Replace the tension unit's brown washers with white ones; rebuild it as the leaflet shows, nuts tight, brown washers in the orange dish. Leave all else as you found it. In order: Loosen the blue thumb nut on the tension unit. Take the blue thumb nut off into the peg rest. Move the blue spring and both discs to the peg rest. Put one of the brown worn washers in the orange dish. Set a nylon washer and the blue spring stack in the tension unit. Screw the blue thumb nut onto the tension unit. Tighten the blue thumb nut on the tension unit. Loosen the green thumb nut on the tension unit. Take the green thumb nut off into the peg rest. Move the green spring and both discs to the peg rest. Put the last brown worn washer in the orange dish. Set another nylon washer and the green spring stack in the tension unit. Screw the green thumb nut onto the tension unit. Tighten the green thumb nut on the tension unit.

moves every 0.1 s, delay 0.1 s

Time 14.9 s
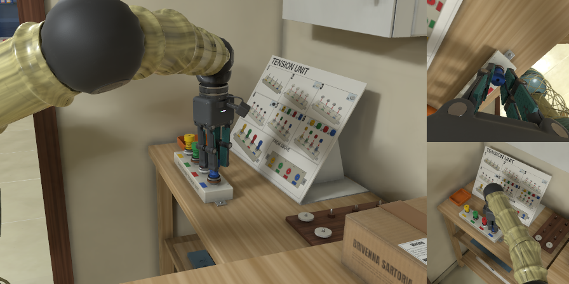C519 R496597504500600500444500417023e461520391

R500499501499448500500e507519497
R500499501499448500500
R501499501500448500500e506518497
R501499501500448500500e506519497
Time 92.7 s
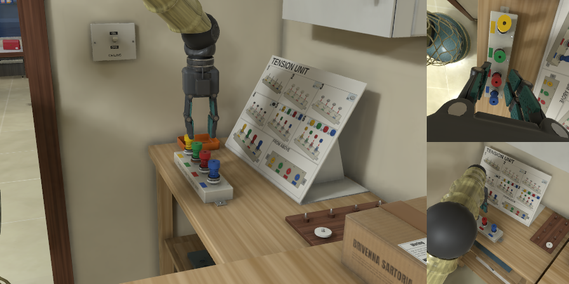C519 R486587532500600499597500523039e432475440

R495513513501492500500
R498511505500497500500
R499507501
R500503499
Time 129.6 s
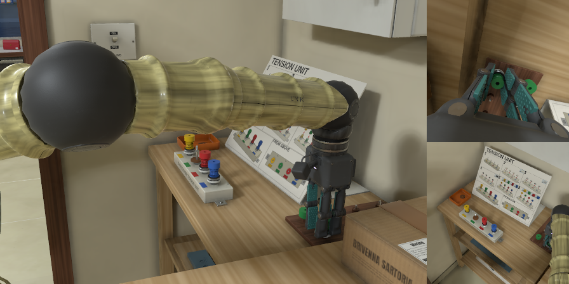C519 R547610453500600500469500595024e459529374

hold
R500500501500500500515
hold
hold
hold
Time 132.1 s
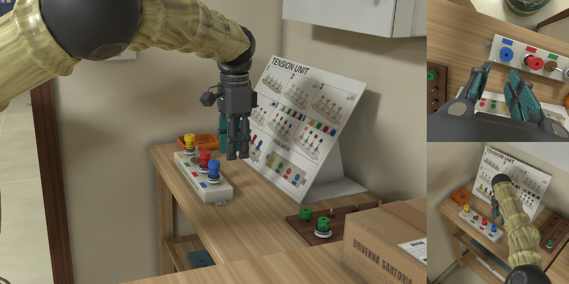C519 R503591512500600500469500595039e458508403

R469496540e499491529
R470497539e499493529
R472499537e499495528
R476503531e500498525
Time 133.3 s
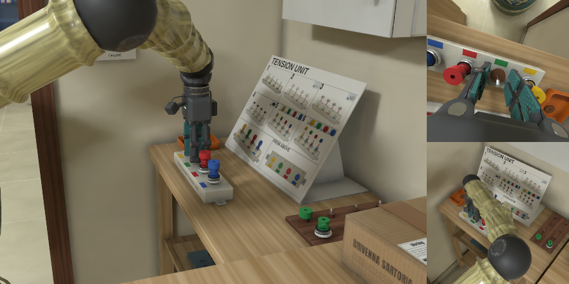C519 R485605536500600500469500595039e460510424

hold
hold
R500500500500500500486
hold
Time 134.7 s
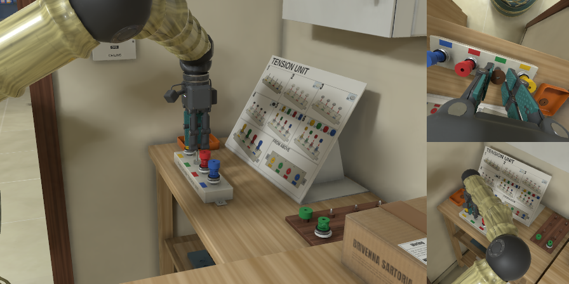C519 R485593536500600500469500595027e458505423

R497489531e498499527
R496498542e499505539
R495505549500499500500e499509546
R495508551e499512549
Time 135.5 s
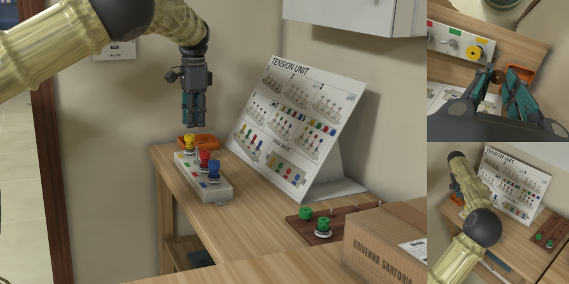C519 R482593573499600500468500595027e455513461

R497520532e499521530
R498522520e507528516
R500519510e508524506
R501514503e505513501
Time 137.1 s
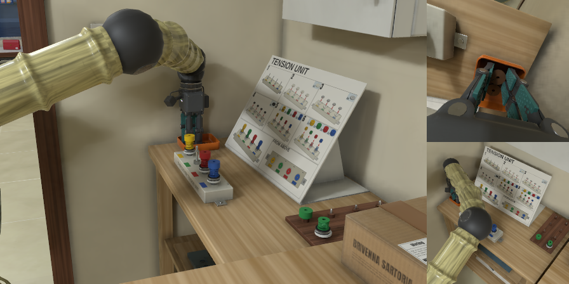C519 R480613586500600500468500595027e458527471

hold
R500500500
R500500500500500500511
R500500500
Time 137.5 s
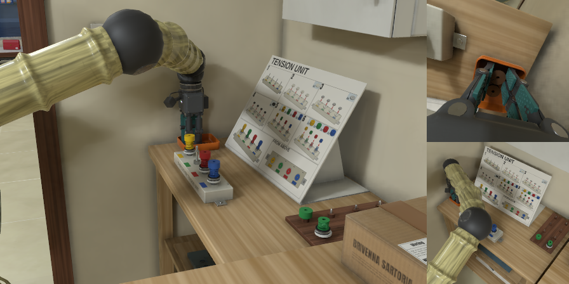C519 R480613586500600500468500595027e458527471

Re502504499
hold
R500499500
R500491500
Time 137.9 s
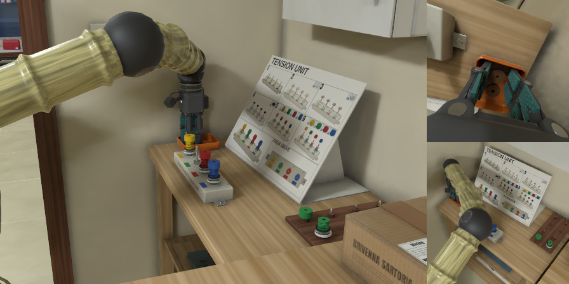C519 R480613586500600500468500595039e458528471

R500483499
R501478497
R503478494
R508482483e504491482
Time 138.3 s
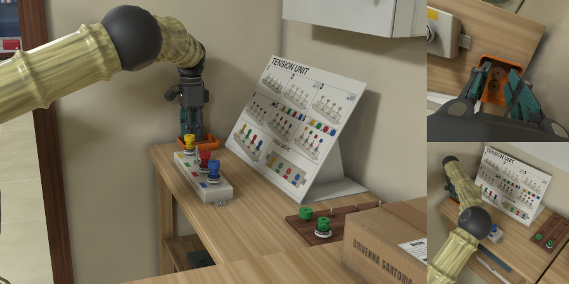C519 R480606585500600500468500595039e457523469

R514486471e508493471
R520491461e510493464
R522495456e510494460
R523497454e509495458
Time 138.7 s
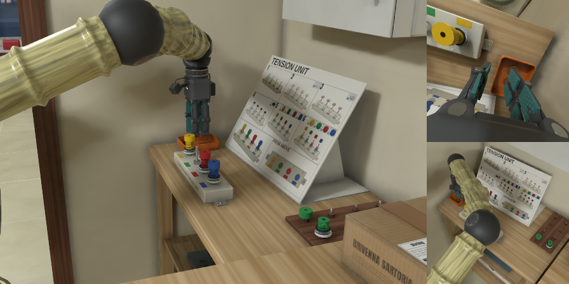C519 R487601571500600500468500595039e461520454

R523497453e508496459
R524497453e506496459
R523498454e505498460
R523498455e504499461
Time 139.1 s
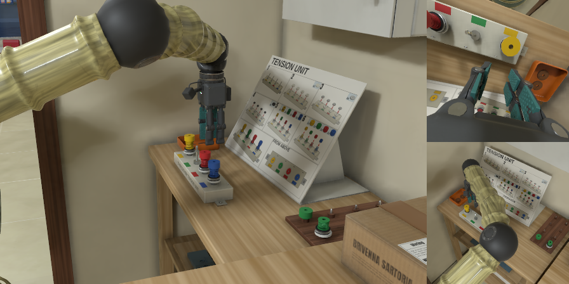C519 R498600548500600501468499595039e464519435

R523497454e502498462
R523497454e501499462
R523497454e500501463
R523497454e499501464
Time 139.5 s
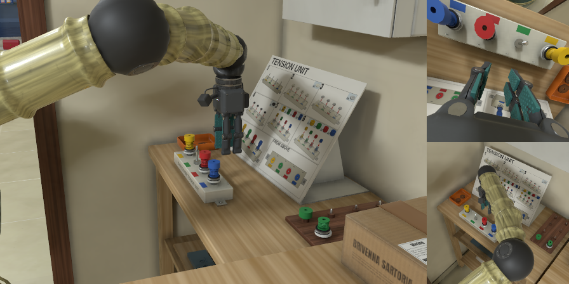C519 R507599531500600501468499595039e464518418

R523498454e498501465
R523498454e498502466
R523498454e497503467
R523498454e496503468
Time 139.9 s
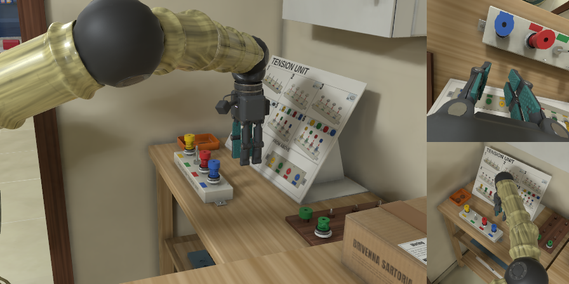C519 R517598510500600501468499595039e463519403

R523497454e496504469
R523497454e495503471
R523498454e495504472
R523498455e495505474
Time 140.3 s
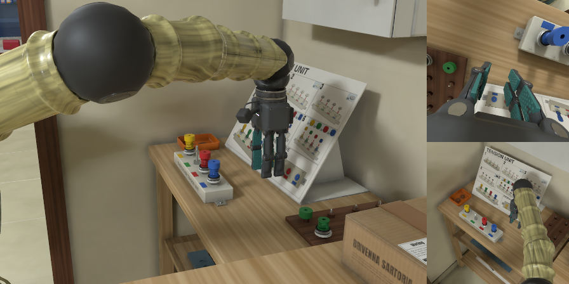C519 R527597490500600501468499595039e461521389

R524498455e494505475
R524498454499501499500e494505477
R524497455e495505479
R523498458e496506482
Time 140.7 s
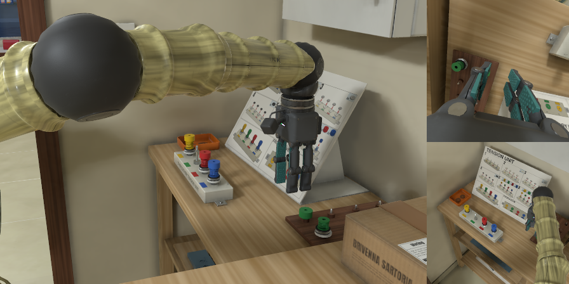C519 R538596470500600500468500595039e459524379

R521501463e497506486
R517507472e499508490
R512511481
R507513490
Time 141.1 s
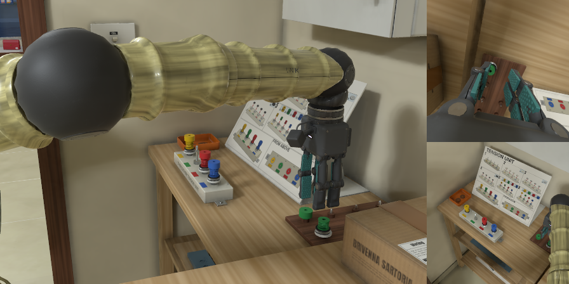C519 R546598455500600500468500595039e458527374

R502512496
R500507500500500500500
hold
hold
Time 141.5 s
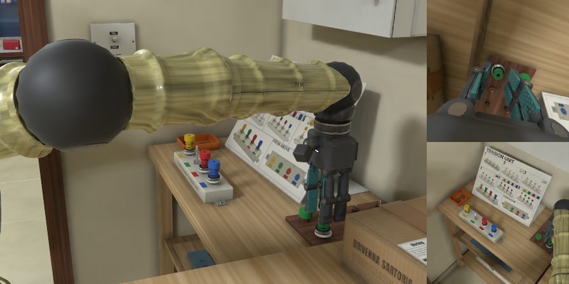C519 R547602453500600500468500595039e459529373

hold
hold
R500507500
R499514501
R499518501
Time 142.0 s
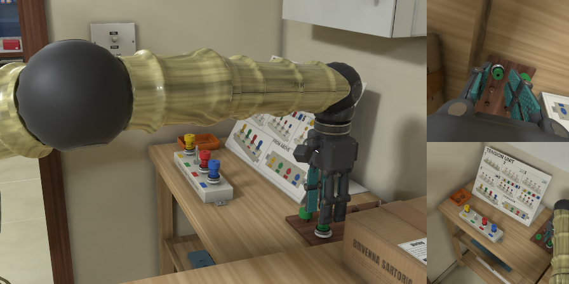C519 R547604453500600500468500595039e459529373

R500517500e503510499
R500514500e503510499
R500510500
R500504500
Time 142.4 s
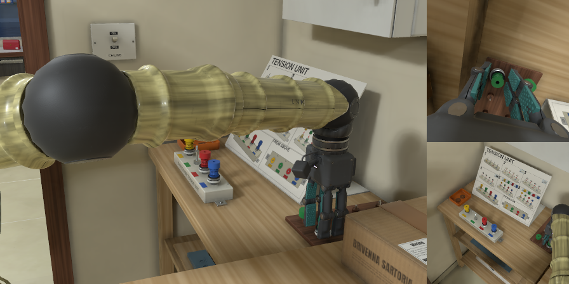C519 R547611453500600500468500595039e460533373

hold
R500500500500500500486
R500500500
hold
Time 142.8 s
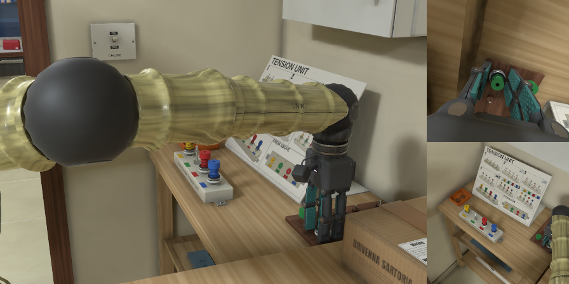C519 R547611453500600500468500595032e460533373

hold
hold
hold
R500491500
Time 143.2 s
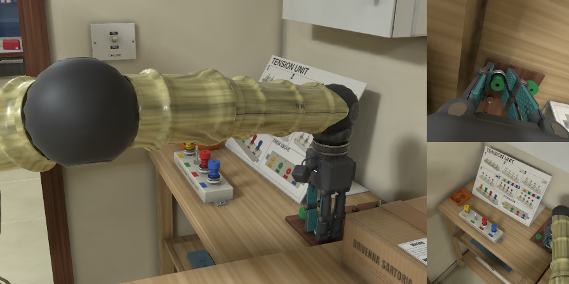C519 R547611453500600500468500595027e460533373

R499481501
R494476507
R488478516e498489504
R480482527e499489507
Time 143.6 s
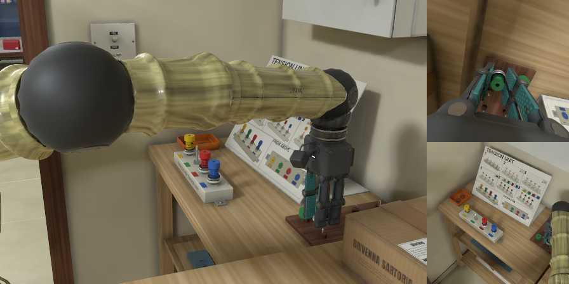C519 R545603456500600500469500595027e459528374

R473486536e500487511
R468489542e500487514
R467491544e501487517
R467493543e502488519
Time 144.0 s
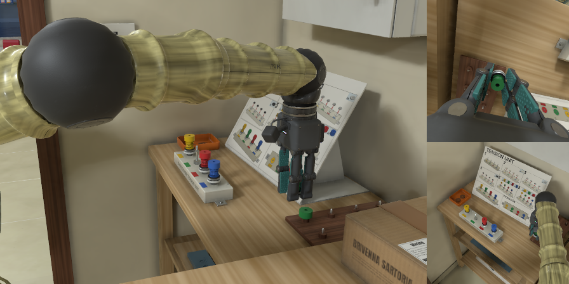C519 R532598473500600500468500595027e459522380

R467492544e502489520
R467492544e502489521
R467492543e502489523
R467493543e502489524
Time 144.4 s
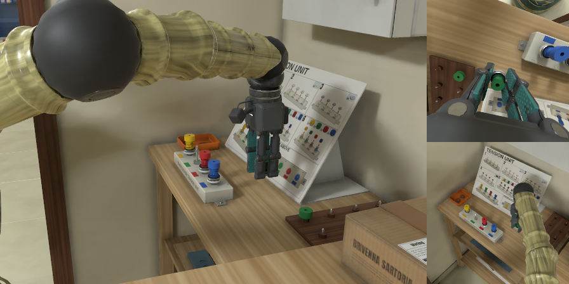C519 R518594492500600500468500595027e459517389

R467493543e502490526
R467492543e501489528
R467492543e500489529
R467492543e500491530
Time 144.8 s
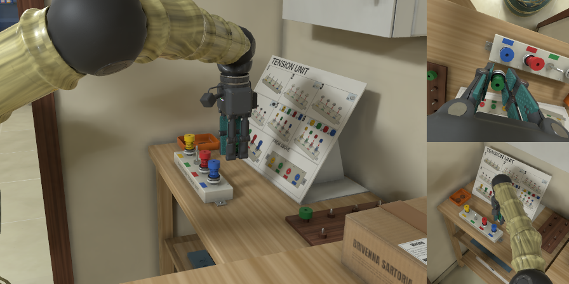C519 R501591514500600500469500595027e460512401

R468492543e500491532
R469494541e500492532
R471498538e499494530
R477505531e500499525
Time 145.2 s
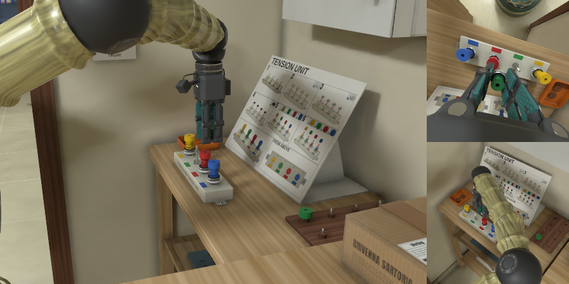C519 R490589529500600500468500595027e459508416

R483510522e502503519
R491513511
R497513504
R499508500
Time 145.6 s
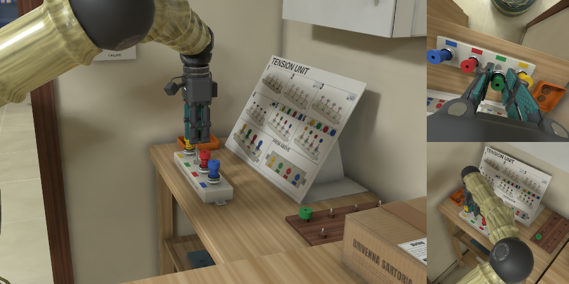C519 R485594536500600500469500595027e460509421

hold
R500499500
hold
hold
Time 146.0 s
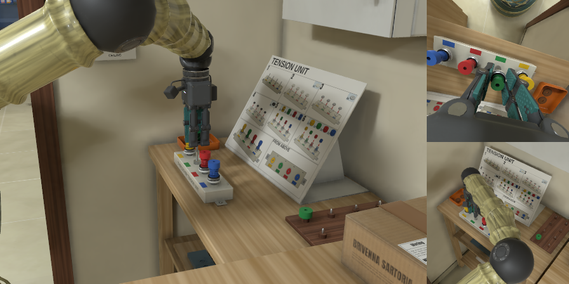C519 R485595536500600500468500595027e460510421

R500501500
R500503501
R500504501
R500503500
R500503500
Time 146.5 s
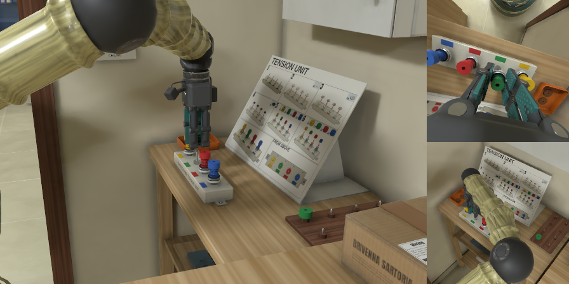C519 R485596536500600500468500595027e461510421

R500503500
R500504500
R500500500
hold
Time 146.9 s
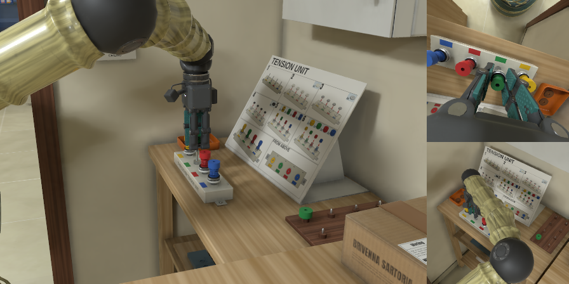C519 R485597536500600500468500595027e461510422

hold
hold
hold
hold
R500501500
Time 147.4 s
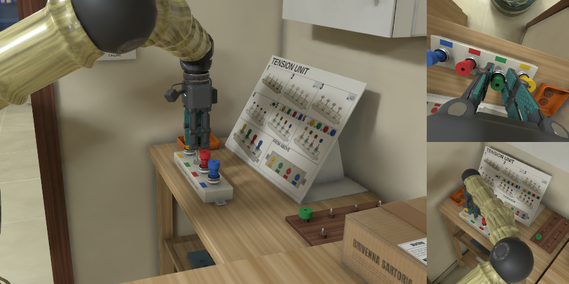C519 R485596536500600500468500595027e460510422

R500503500
R500505500
R500505500
R500505500
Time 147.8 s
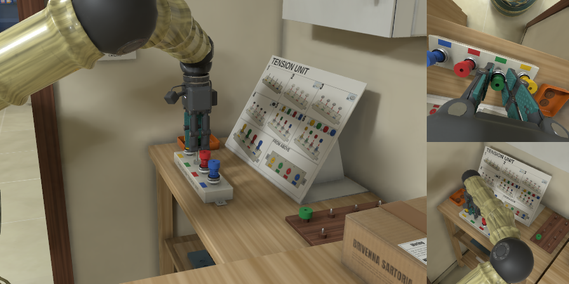C519 R485598536500600500468500595027e461511422

R500505500
R500505501
R500505501
R500505500
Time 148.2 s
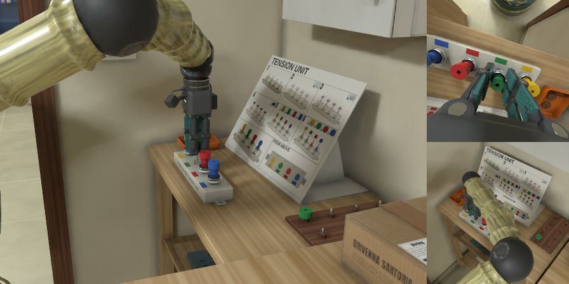C519 R485601536500600500469500595027e461511422

R500505500
R500505500
R500505501e503506500
R500505501
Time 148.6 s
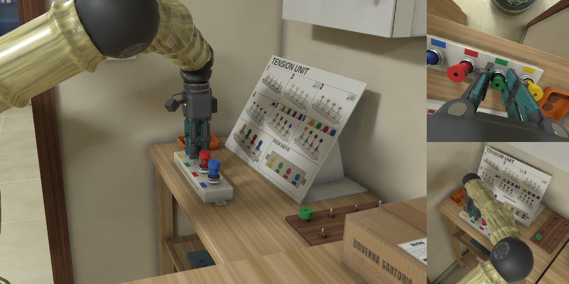C519 R485603536500600500468500595027e462513422

R500505500
R500505500
R500506501
R500505500
